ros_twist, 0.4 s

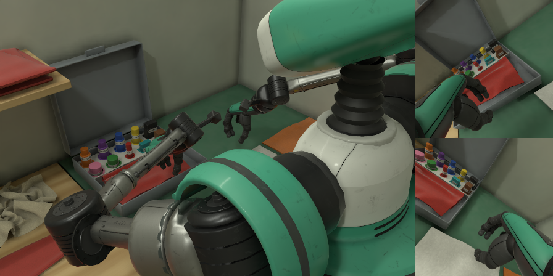R 530 -261 101, 4 8 -100, 100 3 4, 28, tips 15 26 124, 24 68 125, 6 69 125, -10 40 66, -21 39 59. L 531 -23 102, 4 -8 -100, -100 -3 -4, 25, tips 15 -28 124, 24 -67 125, 6 -68 124, -10 -40 65, -21 -39 59. Base. Camera -194 457 789, 63 -53 -56, -64 -77 0

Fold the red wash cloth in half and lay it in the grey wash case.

right_twist: {linear: {x: 0.084, y: 0.150, z: -0.009}, angular: {x: -0.02, y: -0.09, z: -0.01}}
right_gripper: {position: 0.029}
right_thumb: {thumb_x: 0.000, thumb_y: 0.000, thumb_z: 0.000}
right_index: {index_x: 0.000, index_y: 0.000, index_z: 0.000}
right_middle: {middle_x: 0.000, middle_y: 0.000, middle_z: 0.000}
right_ring: {ring_x: 0.000, ring_y: 0.000, ring_z: 0.000}
right_little: {little_x: 0.000, little_y: 0.000, little_z: 0.000}
left_twist: {linear: {x: 0.084, y: 0.129, z: -0.012}, angular: {x: 0.04, y: -0.10, z: 0.00}}
left_gripper: {position: 0.029}
left_thumb: {thumb_x: 0.000, thumb_y: 0.006, thumb_z: 0.003}
left_index: {index_x: 0.000, index_y: -0.003, index_z: 0.002}
left_middle: {middle_x: 0.000, middle_y: 0.000, middle_z: 0.002}
left_ring: {ring_x: 0.000, ring_y: 0.000, ring_z: 0.000}
left_little: {little_x: 0.000, little_y: 0.000, little_z: 0.002}
cmd_vel: {linear: {x: 0.000, y: 0.000}, angular: {z: 0.000}}
